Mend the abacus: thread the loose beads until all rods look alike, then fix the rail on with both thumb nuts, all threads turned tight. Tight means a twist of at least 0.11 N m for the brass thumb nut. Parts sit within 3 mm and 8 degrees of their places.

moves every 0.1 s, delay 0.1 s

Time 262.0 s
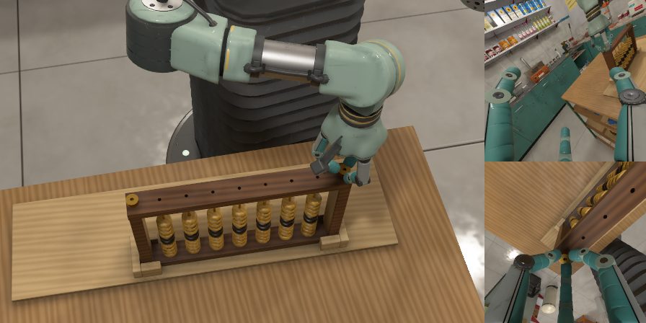C558 R547744392500600500464500593013t500484646i513507645m489508645e479683409 L633723440451507413413504549142t500582647i571459647m429459647e635774525

hold
R499498501500502499500t500514493m508485491
R499498501500504499500
R499498501500505500500
R499498501500506500500
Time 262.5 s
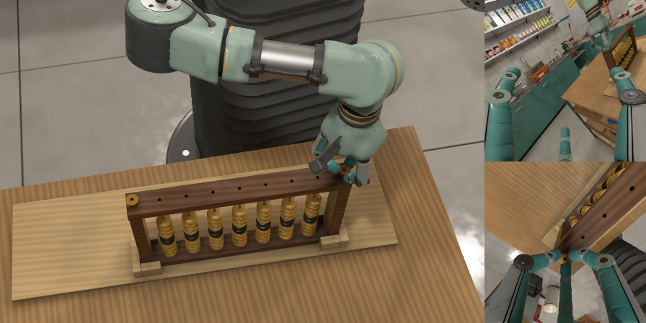C558 R547744392500600500467500594013t500484646i513507645m489507645e478683409 L633723440451507413413504549142t500582647i571459647m429459647e635774525

R499498501500510500500t500515492i484492490m510486491
R498498501500515500500i483489489m513494493
R498498501500517500500i482488488m513496494
R498498501500517500500
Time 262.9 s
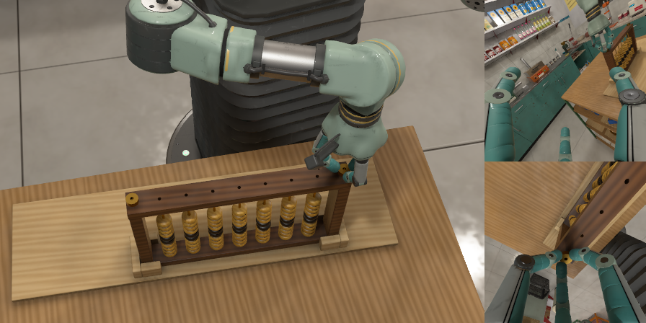C558 R548744392500600500478500598013t500486646i515507646m487501644e479683409 L634723440451507413413504549142t500582647i571459647m429459647e635774525

R498498501500514500500i480489488m514496493
R497498501500511500500i480491488
R497499501500507500500m513495493
hold
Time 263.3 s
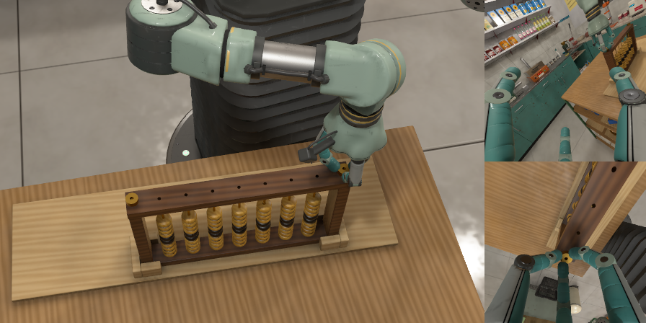C558 R548744392500600500493500600013t500486646i516506646m488503644e479684409 L634723440451507413413503549142t500582647i571459647m429459647e635774525

hold
Rt501513493m513496494
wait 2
Rt500507497i489495495m507498497
Rt500499500i500499500m500499500
Rt500498500i501500500m499500500
Rt500497500i502501500m498501500
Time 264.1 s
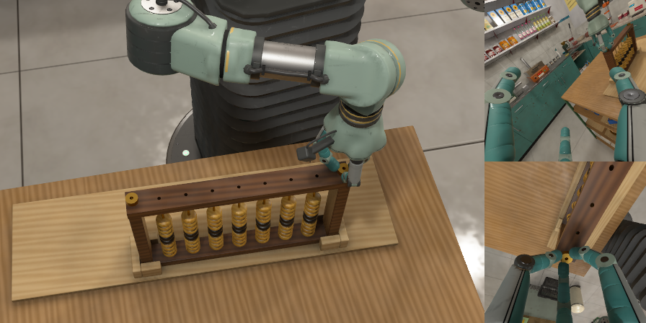C558 R548744392500600500495500600014t500485646i517506646m487504645e479684409 L634723440451507413413504549142t500582647i571459647m429459647e635774525

R498499501t500497500i503502500m497502500
hold
Ri501501500
Rt500499500m499502500
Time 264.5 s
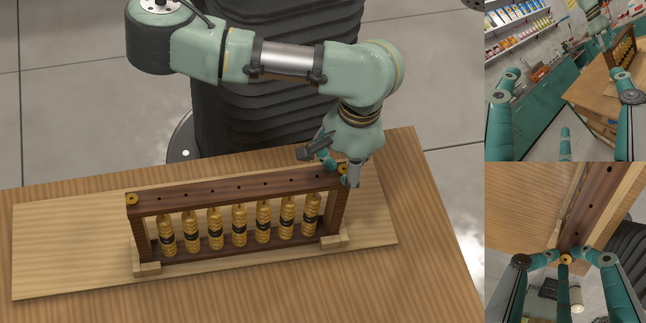C558 R547744392500600500495500600022t500481646i520508646m484505645e478684409 L633723440451507413413504549142t500582647i571459647m429459647e635774525

Rt500498500i499502500m498504501
Rm498504501
Rt500498500i500502500m498503501
Rm499502501
Ri500501500
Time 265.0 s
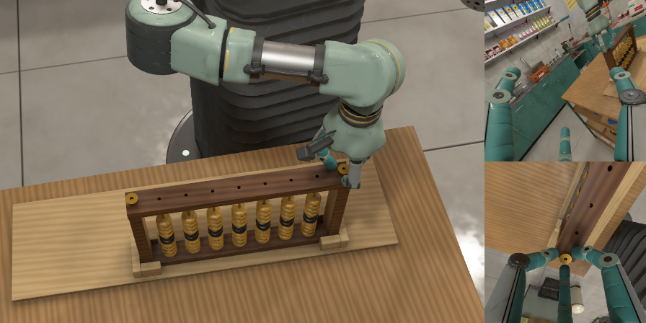C558 R547744392500600500495500600027t500479646i519510646m482510646e479684409 L633723440451507413413504549142t500582647i571459647m429459647e635774525

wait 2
R498492501t500496500i503503500m496503500
R498484501
R497472503
R496464505499500499500t500496500i504502500m496502500
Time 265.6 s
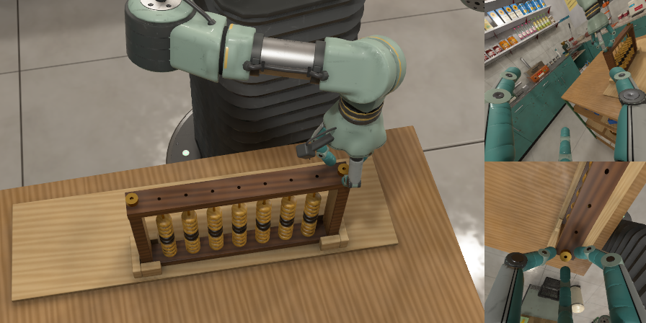C558 R547741392500600500495500600034t500475646i521513646m478513647e479683409 L633723440451507413413504549142t500582647i571459647m429459647e635774525

R494465507496500497500t500488500i511506500m490506500
R493470509493501495500t500486500i512507500m488507500
R490475512489500492500e474494501
R488476515485500489500
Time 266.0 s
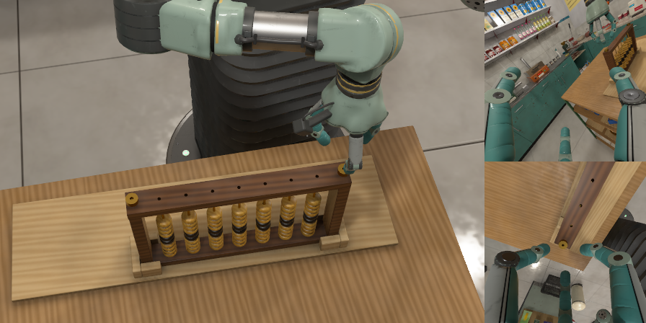C558 R546731394503600495496505600057t500462646i531519646m469518647e476676411 L634723440451507413413504549142t500582647i571459647m429459647e635774525

R485475518482500487500i502501500
R484475521481500486500
R483475522481500485500
R484476522482500485500
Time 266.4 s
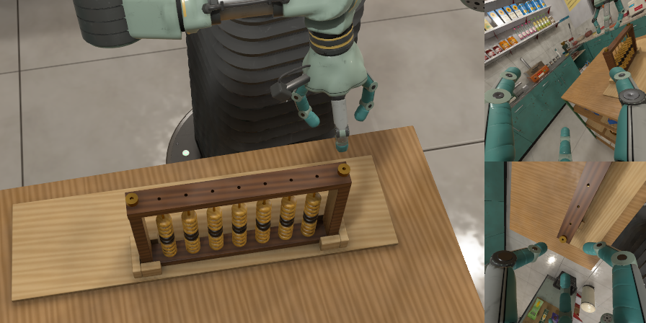C558 R542723399518595475498526597064t500460646i534520646m465520647e463674412 L633723440451507413413504549142t500582647i571459647m429459647e635774525

R485479519483500487500
R487483516486500490500
R491487512490500493500
R494491508494500495500
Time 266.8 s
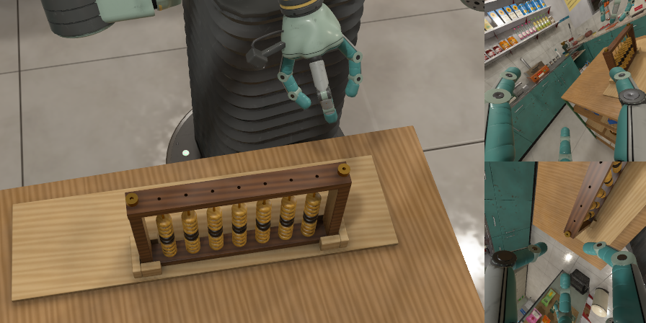C558 R538716404530585457503544590064t500460646i534520646m465520647e453673414 L633723440451507413413504549142t500582647i571459647m429459647e635774525

R496494505496500497500
hold
hold
R498498502
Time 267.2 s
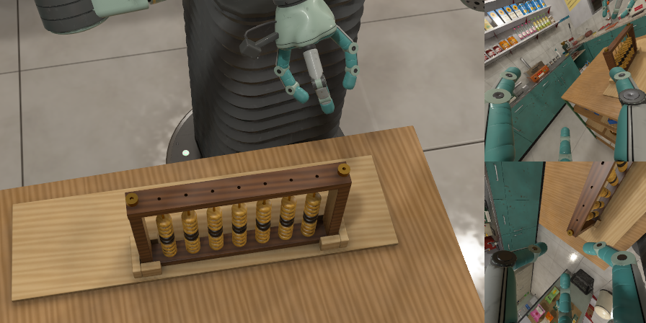C558 R537714406533582453505548588064t500460646i534520646m465520647e450672415 L633723440451507413413504549142t500582647i571459647m429459647e635774525

hold
hold
hold
hold
hold
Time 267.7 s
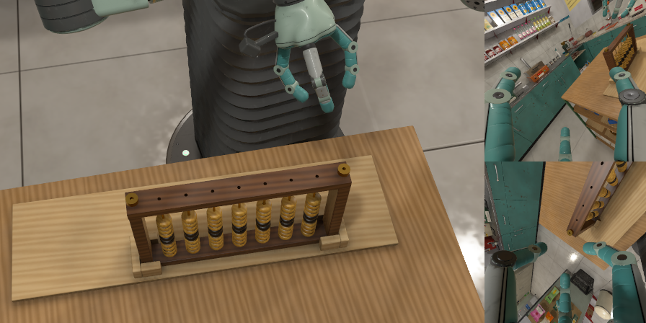C558 R537714406533582453505548588064t500460646i534520646m465520647e450672415 L633723440451507413413504549142t500582647i571459647m429459647e635774525

hold
hold
hold
hold
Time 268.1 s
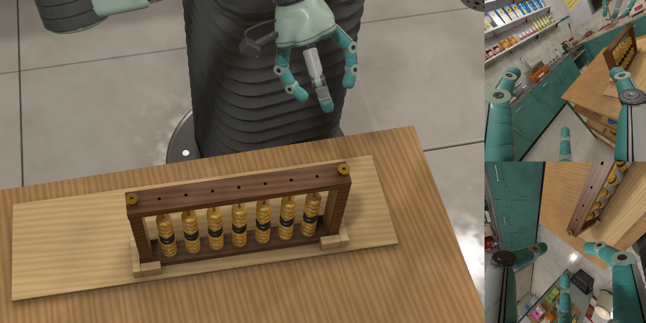C558 R537714406533582453505548588064t500460646i534520646m465520647e450672415 L633723440451507413413504549142t500582647i571459647m429459647e635774525

done
